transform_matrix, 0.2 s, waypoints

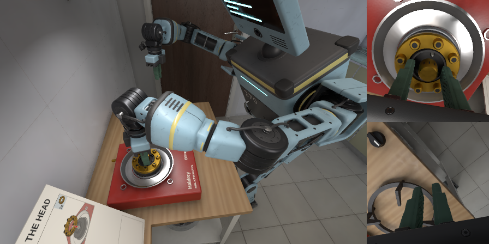R 492 -330 1018, -1 -1 -100, -66 -75 1, 14. L 641 112 963, 0 0 -100, 7 100 0, 38. Base. Camera 627 474 1415, -24 -71 -67, -94 33 -2
right matrix: 0.748 -0.663 -0.006 0.492 -0.663 -0.748 -0.008 -0.330 0.001 0.010 -1.000 1.018; gripper: 0.014
left matrix: -0.997 0.072 -0.004 0.641 0.072 0.997 -0.003 0.112 0.003 -0.003 -1.000 0.963; gripper: 0.038
base: 0.000 0.000 0.000

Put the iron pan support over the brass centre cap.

left matrix: -0.998 0.055 -0.003 0.631 0.055 0.998 -0.003 0.103 0.003 -0.003 -1.000 0.986
